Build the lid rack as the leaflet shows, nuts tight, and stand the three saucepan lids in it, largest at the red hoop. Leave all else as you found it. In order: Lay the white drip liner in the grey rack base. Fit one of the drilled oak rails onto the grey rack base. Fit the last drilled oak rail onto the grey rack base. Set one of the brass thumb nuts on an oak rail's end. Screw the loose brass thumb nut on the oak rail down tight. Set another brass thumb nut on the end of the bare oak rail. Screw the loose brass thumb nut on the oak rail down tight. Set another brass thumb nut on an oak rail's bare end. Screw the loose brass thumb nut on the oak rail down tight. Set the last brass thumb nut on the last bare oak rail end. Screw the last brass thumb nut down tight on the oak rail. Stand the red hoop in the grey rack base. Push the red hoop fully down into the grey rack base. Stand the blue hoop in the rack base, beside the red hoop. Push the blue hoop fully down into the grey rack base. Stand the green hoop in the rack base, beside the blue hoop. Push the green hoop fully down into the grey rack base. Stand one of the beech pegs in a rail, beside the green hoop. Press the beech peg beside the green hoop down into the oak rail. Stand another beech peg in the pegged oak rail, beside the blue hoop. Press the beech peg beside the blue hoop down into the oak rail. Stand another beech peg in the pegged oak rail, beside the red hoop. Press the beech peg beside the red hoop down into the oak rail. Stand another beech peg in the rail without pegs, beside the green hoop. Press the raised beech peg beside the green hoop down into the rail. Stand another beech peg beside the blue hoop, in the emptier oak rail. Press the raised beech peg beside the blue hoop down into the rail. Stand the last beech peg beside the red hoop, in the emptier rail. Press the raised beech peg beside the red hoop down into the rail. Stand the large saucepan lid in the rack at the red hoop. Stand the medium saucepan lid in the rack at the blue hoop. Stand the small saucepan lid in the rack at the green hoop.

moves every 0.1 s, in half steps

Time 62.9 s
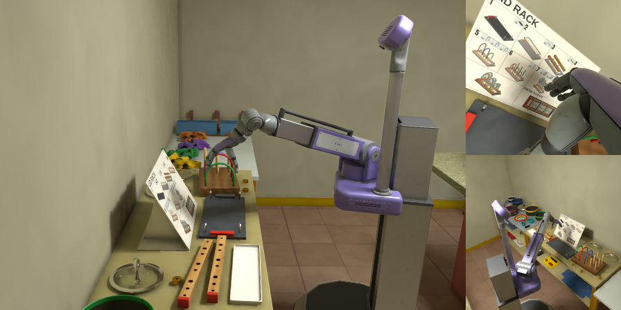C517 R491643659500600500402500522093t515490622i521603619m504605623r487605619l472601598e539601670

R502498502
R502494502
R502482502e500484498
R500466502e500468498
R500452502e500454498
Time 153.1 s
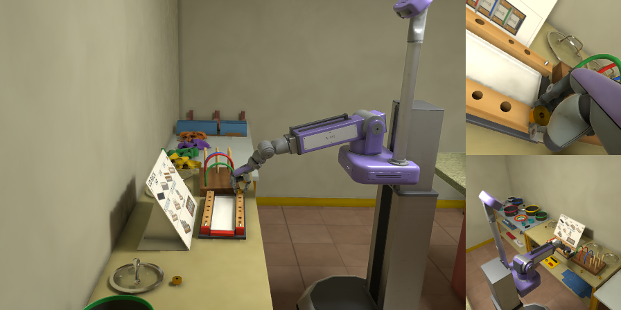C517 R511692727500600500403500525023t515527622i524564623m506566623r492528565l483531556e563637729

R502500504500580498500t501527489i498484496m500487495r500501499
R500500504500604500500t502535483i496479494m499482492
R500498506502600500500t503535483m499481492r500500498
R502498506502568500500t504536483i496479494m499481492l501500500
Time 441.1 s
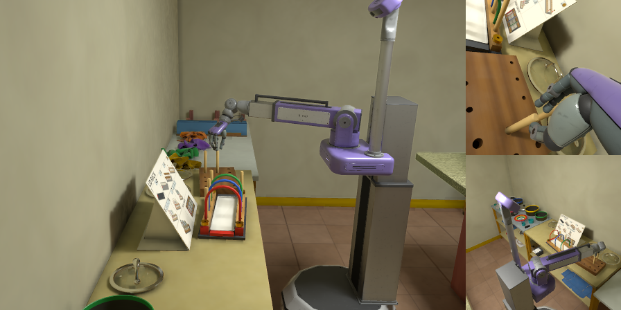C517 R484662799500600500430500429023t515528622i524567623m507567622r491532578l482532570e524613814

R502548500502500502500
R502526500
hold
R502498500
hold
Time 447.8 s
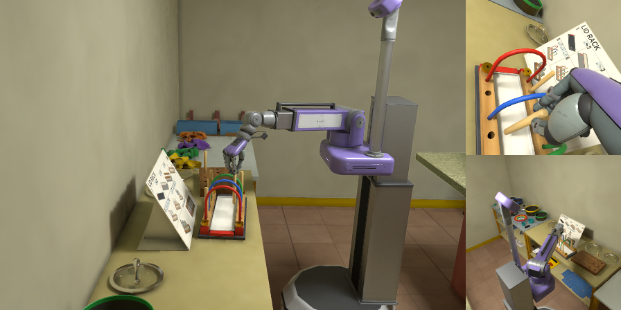C517 R506655687500600500430500429008t515536622i524559622m507560624r491530573l482531565e543607722

R544510497
R540510497500500502500
R526506500
hold
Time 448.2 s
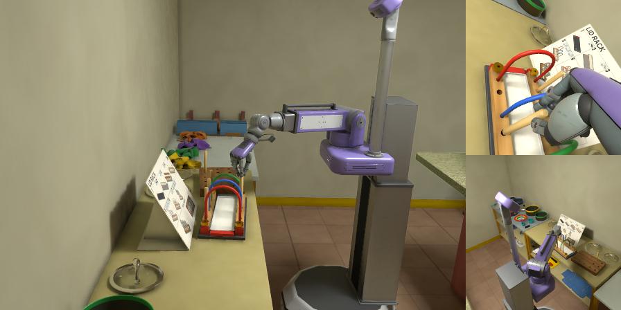C517 R512657686498600501430499429008t515536622i524559622m507560624r491530573l482531565e551609722

R502498502
hold
hold
R502502502
R504506502
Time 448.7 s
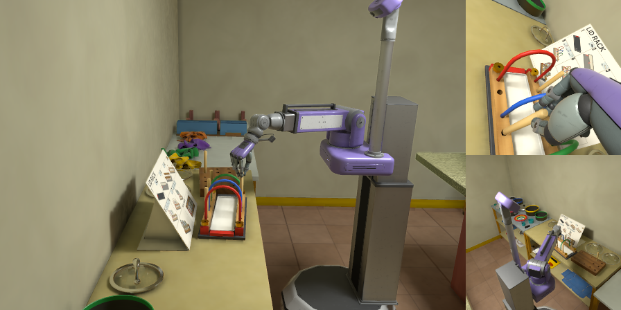C517 R512658686498600501430499429008t515536622i524559622m507560624r491530573l482531565e551609722

R502508502
R500506502
R498504502
R500502502
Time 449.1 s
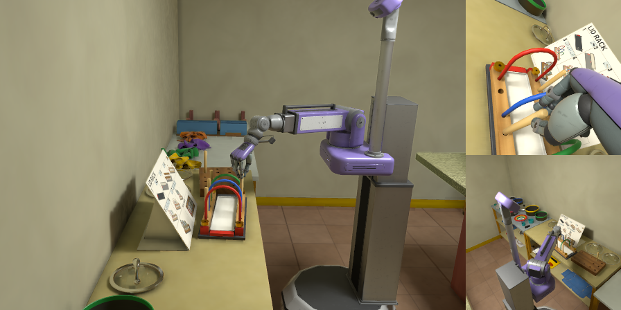C517 R512659686499600501430499429008t515536622i524559622m507560624r491530573l482531565e551610722

R500504502
R500504502
R500506502
R500506502
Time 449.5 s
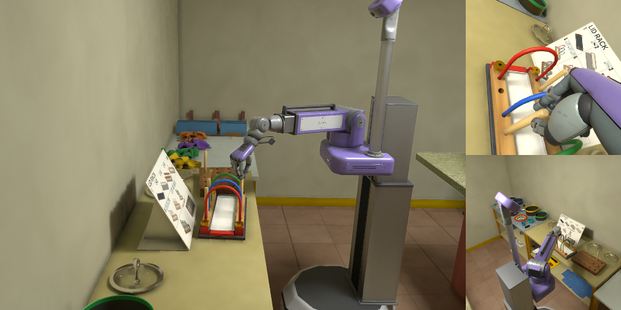C517 R512660686499600501430499429008t515536622i524559622m507559624r491530573l482531565e551611722

R500506502
hold
hold
hold
R502498504t500502500m500499500
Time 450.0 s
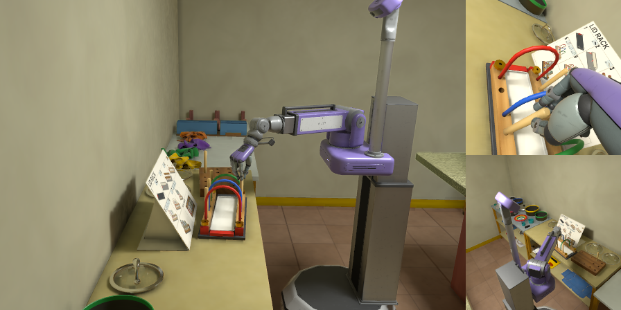C517 R512661686498600501430499429008t515536622i524559622m507559623r491530573l482531565e551612722

R502492504t500499500i500499500m500499500r500500501l500500501
R502468504i500501500m500501500r500500499l499500500
R502444504498500498500r500500499l501500500
R505444512498500496500t500500499i500502501m500502500r500500499l501500500
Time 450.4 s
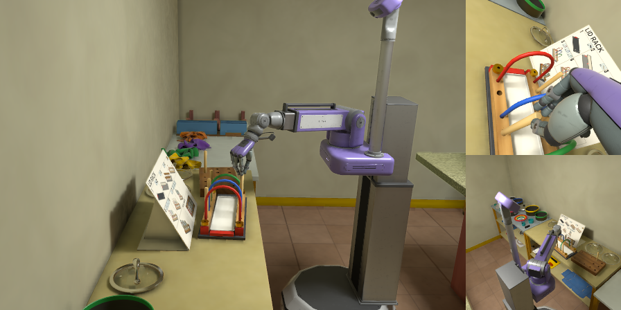C517 R512654687499600500430499429010t515535622i524560622m507560624r491530572l482531565e551608722

R508464522t500498500i500502501m500503500r500500501l500500501
R508486526t500495500i500505501m500505500r500501503l500501502
R508500524t500494500i500506500m500506499l500501502
R505510516m500504499r500501503l501501502
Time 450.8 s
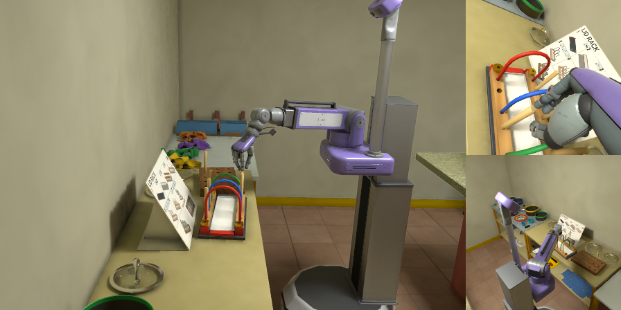C517 R514652691500600500430500429021t515530622i524565623m507566623r492531575l482532566e552604726

R503516508r500501503l500501504
R502520504
R502524502
R500526502
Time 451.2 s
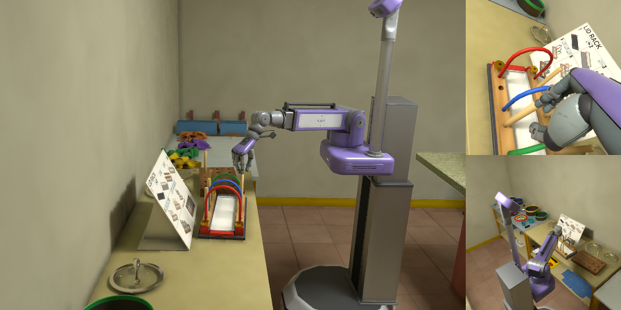C517 R514655691500600499430499429023t515529622i524566623m507567623r492532578l482532570e552607727

R500530502i500500499
R500534502
R500538502
R500540504i500502500
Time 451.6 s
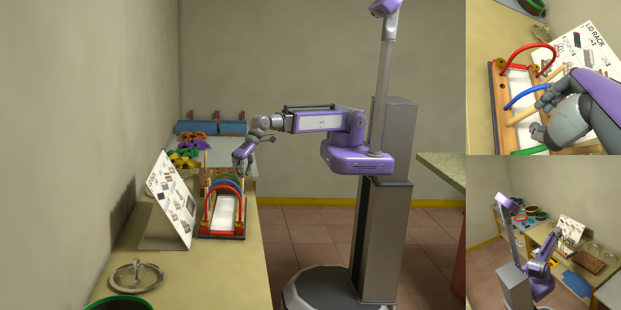C517 R514659691499600499430499429022t515528622i523563622m507567623r492532578l482532570e552611727

R500536504i501504501
R500528502i501505501l501500501
Ri501506501
Ri501507501
Ri501508502
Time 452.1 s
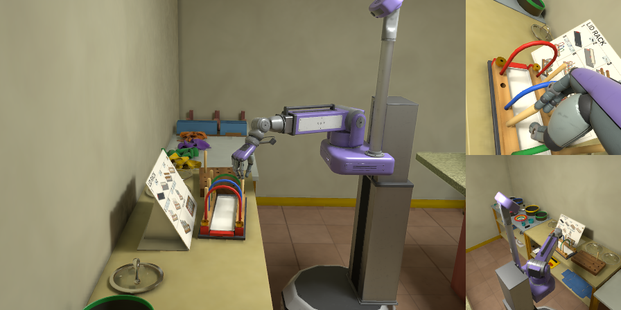C517 R514662691499600498430497429021t515528622i523562621m507567623r492532578l482532570e553613727

Ri501509502
R500512502i502510502
R500492502i502510502
R495472510i502509502
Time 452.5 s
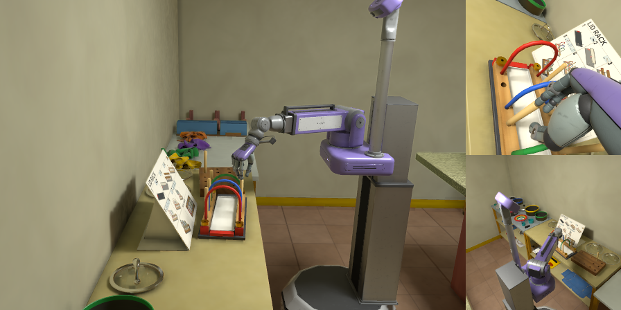C517 R514661691500600499430499429026t515528622i525571623m507567623r492532578l482532570e553612727

R488450527i500503501
R478452558502504500500i499496499
R462476593502506500500i499493499
R452496616500508500500
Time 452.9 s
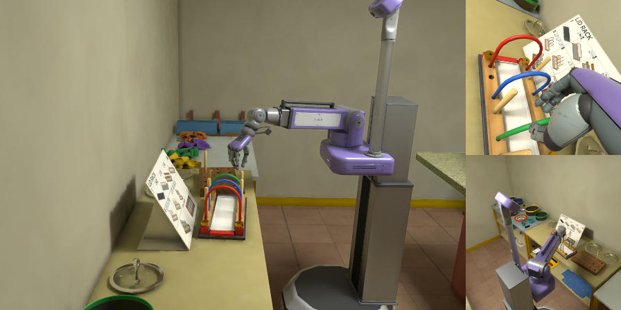C517 R508654704500600500428500431024t515528622i524568623m507567623r492532578l482532570e549606734

R448504624500508500500
R448504624500510500500
R448504622502510500500
R448504624502510500500
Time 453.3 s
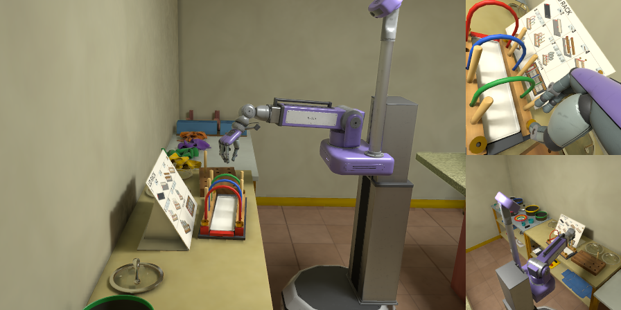C517 R499655725500600499424500435024t515528622i524567623m507567623r492532578l482532570e542607753

R448504624502508500500
R448504624502508502500
R448504622502508502500
R448502622500510500500
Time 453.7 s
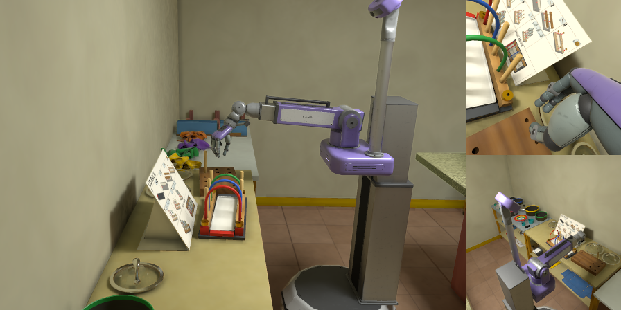C517 R488656749500600500421500439024t515528622i524567623m507567623r492532578l482532570e533607771

R448502624500510500500
R448502622502510500500
R448504622502508502500
R448504622502508502500
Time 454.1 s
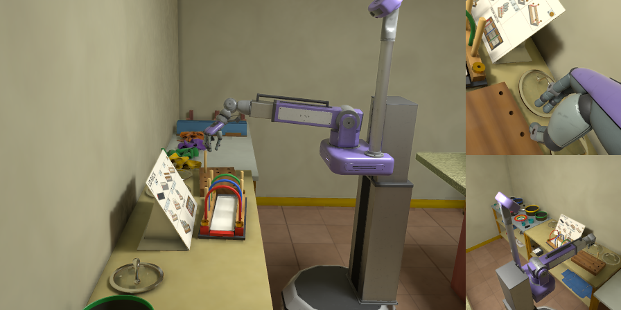C517 R476657777500600499417500444024t515528622i524567623m507567623r492532578l482532570e524608790

R450504620500508500500
R457502603502508500500
R467502580502506500500
R482502551502504502500
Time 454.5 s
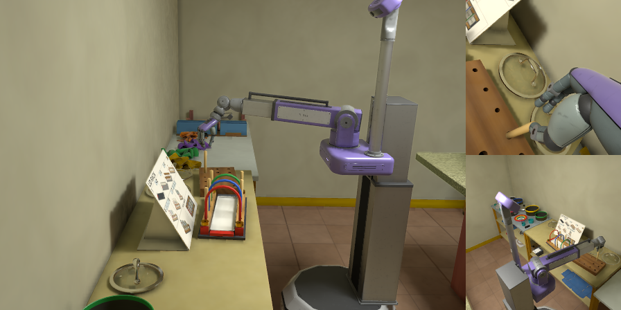C517 R468657796500600500414500448024t515528622i524567623m507567623r492532578l482532570e515608806

R492500523
hold
R502498500
hold
hold
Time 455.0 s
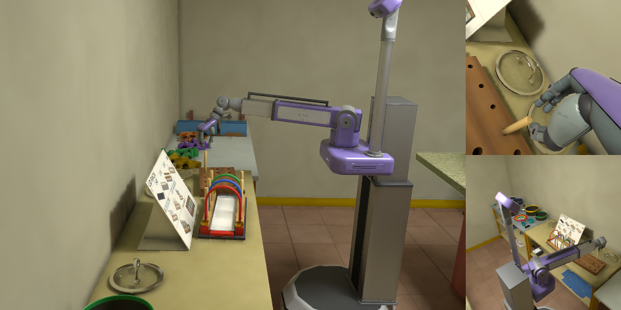C517 R468658797500600500414500449024t515528622i524567623m507567623r492532578l482532570e514609809

hold
R502498500
R502498498
hold
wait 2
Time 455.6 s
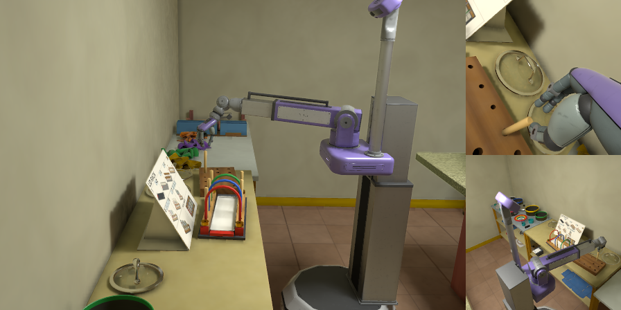C517 R468658797500600500414500449024t515528622i524567623m507567623r492532578l482532570e514609808

R504524500
R504550500500502498500
R504558500
R502546502
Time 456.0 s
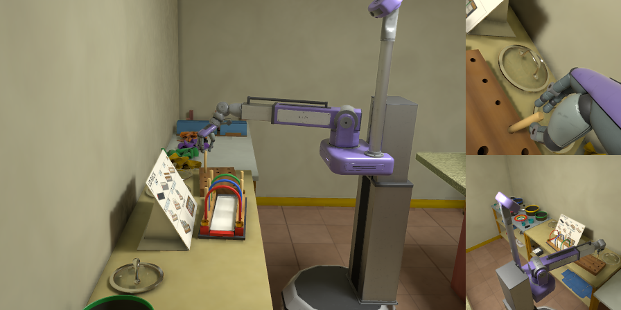C517 R468666797501600500414501450024t515528622i524567623m507567623r492532578l482532570e514615808

R502526502
hold
hold
hold
Rt500503500i500497500m500497500
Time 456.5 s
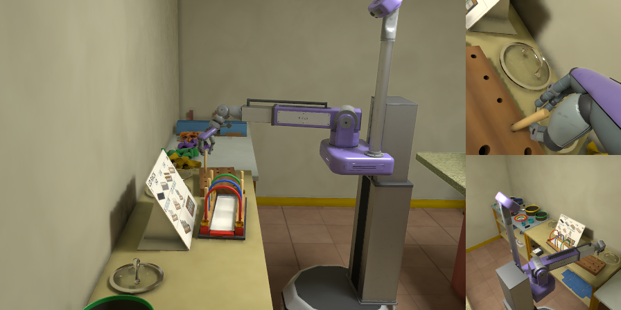C517 R468669797501600500414501450024t515528622i524567623m507567623r492532578l482532570e514618808

R502498500t500505500i500495500m500495500
hold
Rt500504500i500495499m500495500
Rt500504500i500496499m500495500
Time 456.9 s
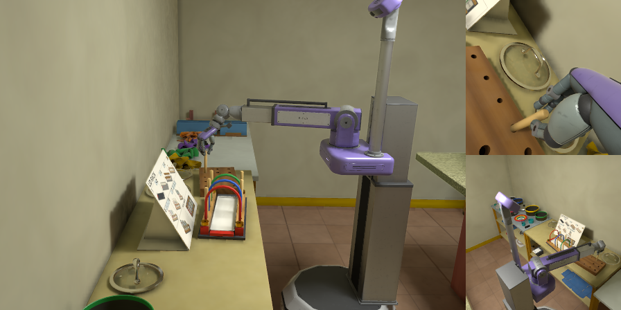C517 R468669797501600500414501450014t515533622i524561623m507562623r492532578l482532570e514618808

Rt500500499i499500500m499500500
Rt501505498i499499500m499499499r500499498l500500499
Rt501510496i499496499m499496497r500499496l501499497
R502486502t501507498i500497499m500497498l502499496
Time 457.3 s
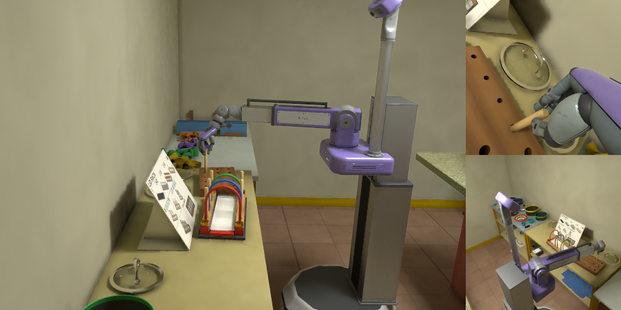C517 R468669797501600500414501450008t516536621i523559622m506560622r492531577l482532569e514618808

R502464502m500497499r500499496l502499496
R502442500t500507498i499497499m500496499r500499496l502500496
R502432498t500508497i499496499m500494498r500499496l501499496
R508428475r500499496l501499496
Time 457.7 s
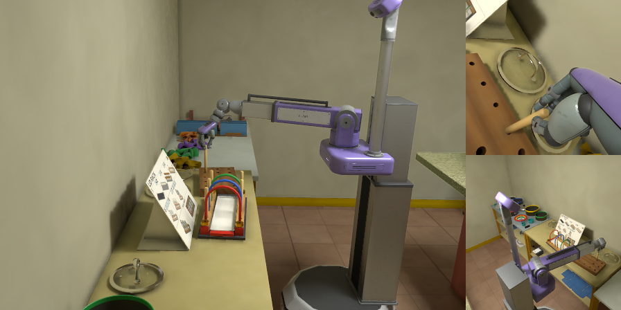C517 R468659797501600500414501450007t516537621i523559622m506560622r492530573l484531564e514610808

R518432439498502502500t500509497i499496499r500499496l501499496
R525440404498506500500r500499496
R530448386500506500500i499495499r500499496l500500498
R532450380500506500500t501511496i499494499m500493497r500499496
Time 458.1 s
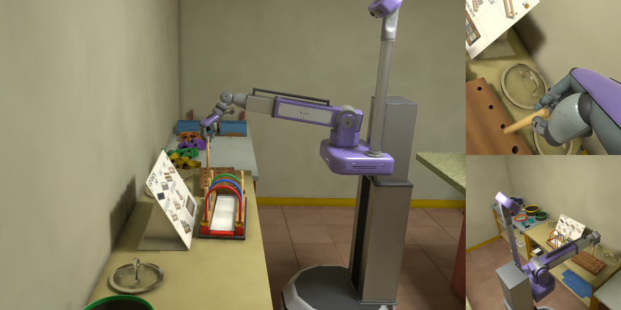C517 R472647781500600500412500452007t516538621i523559622m506560622r492529569l484530559e519600794

R534452377500506500500t501513495m500492497r500500496l500501499
R532452380498506500500i499493498r500500496l500501499
R532452380498506500500t501515494i499493498m499491496
R532450380498506500500r500500497l500501499
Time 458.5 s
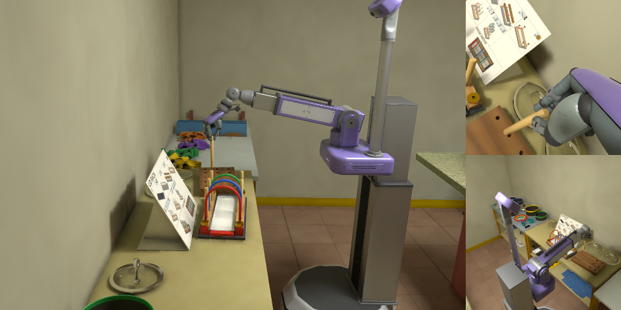C517 R478638756500600500410500456006t516538621i523558622m506559622r492529565l483530557e526593773

R532450380500508500500
R532452380500508500500
R532452380498506500500
R532452382498506500500
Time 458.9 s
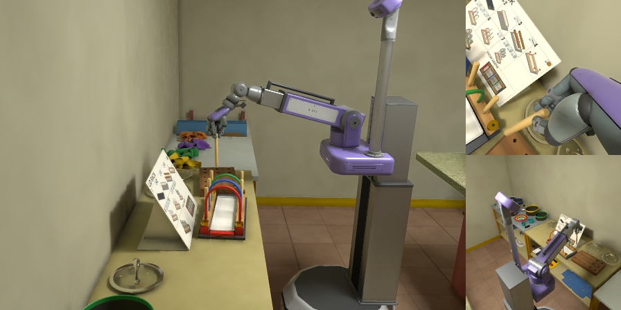C517 R484629732500600500408500461005t515538621i523558622m505559622r492529564l483531556e532585751

R532452382498506500500
R532458380498506500500
R531466376498506500500
R533474373500506500500
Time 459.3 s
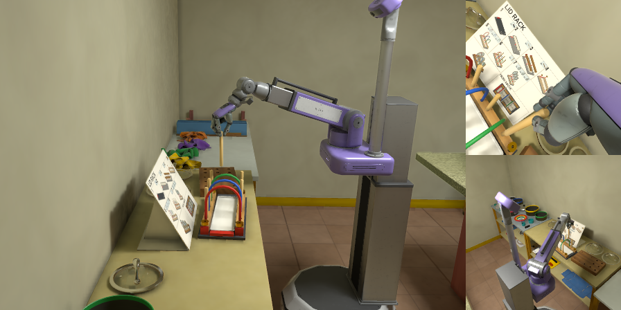C517 R490621707500600500406500465005t515538621i523558622m505559622r492529564l483531556e537578730

R533476375500506500500
R533480375498506500500
R533486373498506500500
R532512382498506500500
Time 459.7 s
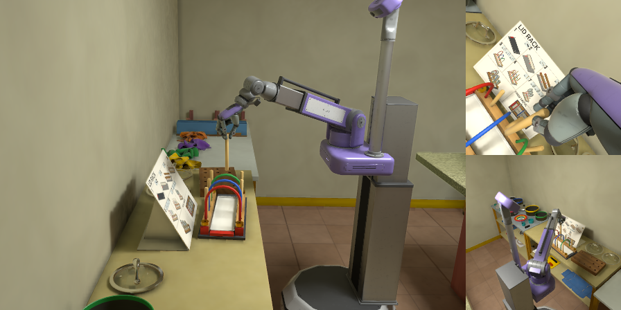C517 R497617682500600500405500469005t515538621i523558622m505559622r492529564l483531556e542575707

R529546396498506500500
R523584420
R514608447498502500500
R512618465500502500500
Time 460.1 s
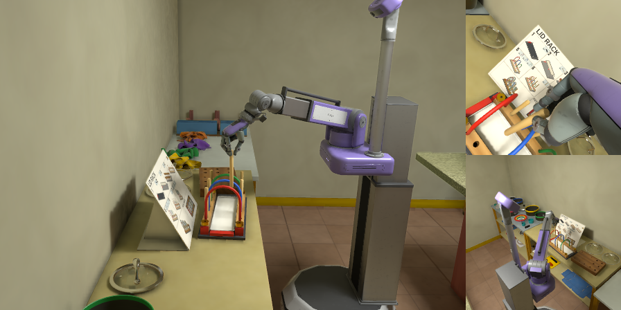C517 R501631664500600500404500472005t515538621i523558622m505559622r492529564l483531556e545587692

R510616471
R508600477
R503576490
R502546498
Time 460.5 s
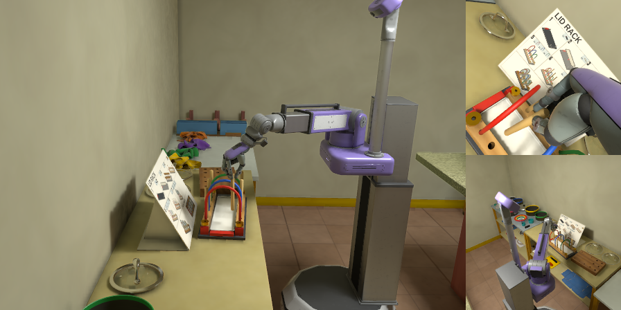C517 R502652659500600500404500473005t515538621i523558622m505559622r492529564l483531556e546604688

R502520502
hold
hold
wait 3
R500496504
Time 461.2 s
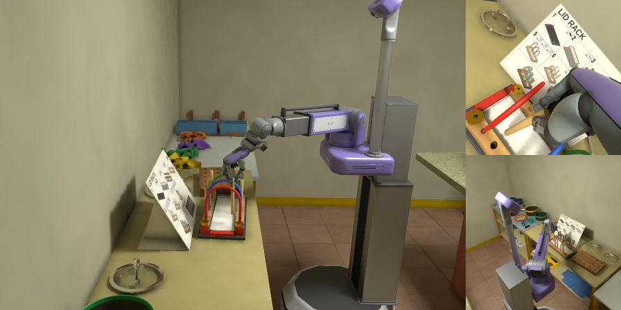C517 R503655659500600500404500473005t515538621i523558622m505559622r492529564l483531556e547606688

Rt500514494
hold
R500498502
hold
hold
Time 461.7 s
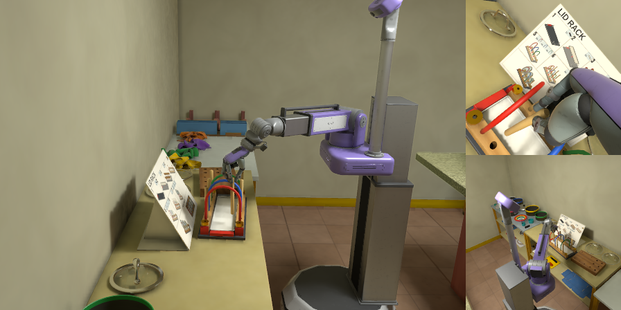C517 R502655659500600500404500473005t515538621i523558622m505559622r492529564l483531556e546606688

Rt503513494
Rt503513495
Rt503513495
hold
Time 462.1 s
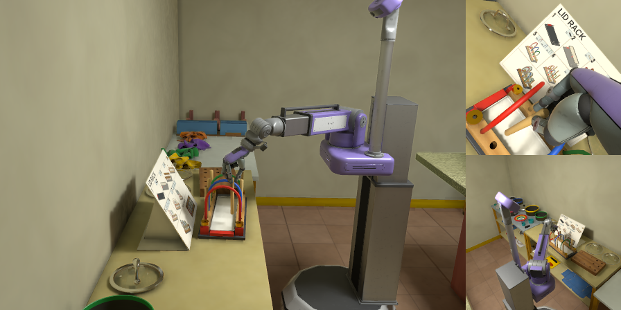C517 R502655659500600500404500473005t516538621i523558622m505559622r492529564l483531556e546606688

Ri499493498m501491497
Rt501513495m501492497
hold
hold
